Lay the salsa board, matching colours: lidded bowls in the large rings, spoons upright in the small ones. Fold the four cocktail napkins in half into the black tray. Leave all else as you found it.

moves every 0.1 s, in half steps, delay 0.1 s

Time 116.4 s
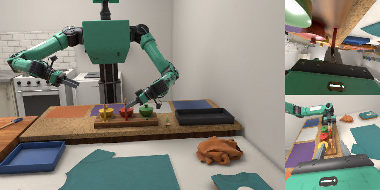C514 R417562566591542505505500400050e309538636 L476598575414551507491500400010e546568661

L501508502
L501508502
L502508504
L502508504
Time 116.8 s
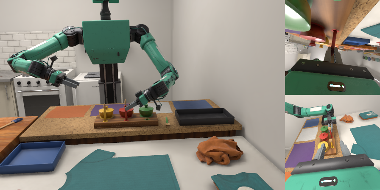C514 R417562566591542505505500400050e309538636 L476600575414551507491500400010e546569661

L501508502
L501506502
L501508502
L502508504
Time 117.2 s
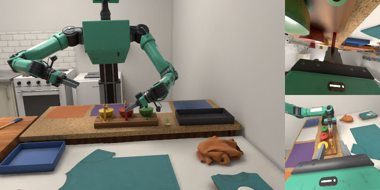C514 R417562566591542505505500400050e309538636 L476602574414551507491500400010e545569661

L502508504
L501508502
L501508502
L501508502
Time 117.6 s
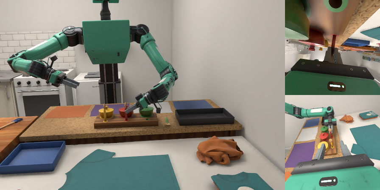C514 R417562566591542505505500400050e309538636 L476604574414551507491500400010e544570661

hold
L501498502
hold
hold
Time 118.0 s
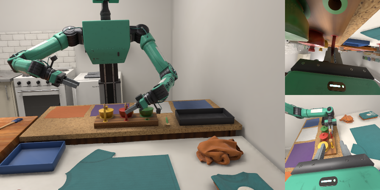C514 R417562566591542505505500400050e309538636 L476604574414551507491500400010e544570661

hold
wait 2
L502498504500500500514
hold
hold
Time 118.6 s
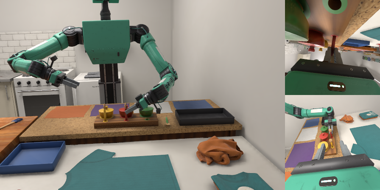C514 R417562566591542505505500400050e309538636 L476604575414551508491500400024e544570661

L501498502
hold
hold
L505494502
L524484500
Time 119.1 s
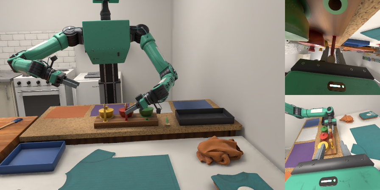C514 R417562566591542505505500400050e309538636 L476604575414551508491500400024e544570661

L548470499
L574456498
L588448501
L589450502504494494500
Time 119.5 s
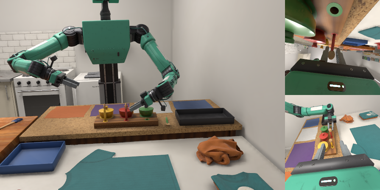C514 R417562566591542505505500400050e309538636 L487597574414551507492500400024e551566662

L577460505510488487500
L556476504516482482500
L539490505520480480500
L529498502523478477500
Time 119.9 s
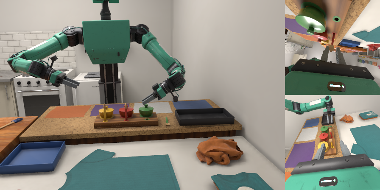C514 R418562566591542505505500400050e309538636 L502591574419558504502509400024e559561665

L528500503523476477500
L523500503520476476500e521476497
L524502505520478476500
L522502506521478478500
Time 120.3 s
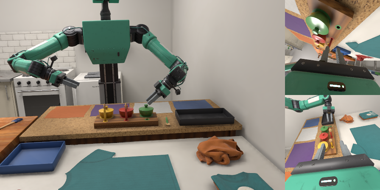C514 R418562566591542505505500400050e309538636 L507591574430571501521522405024e564556665

L522504506523476477500
L519502505520476476500
L519502505520478476500
L520504506523478477500
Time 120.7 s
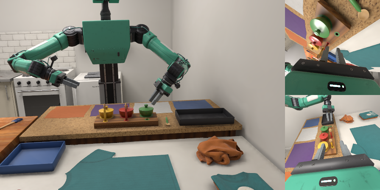C514 R418562566591542505505500400050e309538636 L512592575443582501541530414024e566553664

L520502506523476477500
L520502506521476478500
L521502508520478476500
L521502508520478476500
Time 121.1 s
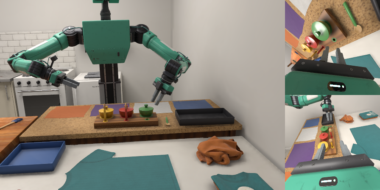C514 R418562566591542505505500400050e309538636 L516593575457590506560534428024e566549661

L518502507521478478500
L518500507521476478500
L519502509523476477500
L521500508522478475500
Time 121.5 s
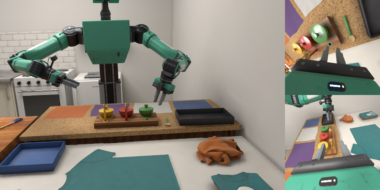C514 R418562566591542505505500400050e309538636 L520594577471594514577532445024e564547657

L521502508522478475500
L521502508520478476500
L519504509521476478500
L519504509521476478500e483480471
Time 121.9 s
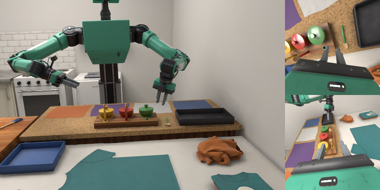C514 R417562566591542505505500400050e309538636 L525595578484595525590525463024e561544652

L517506510521478478500e488466468
L519508509520478476500e489456465
L519510509522476475500e482460464
L522516510523476477500e474472466
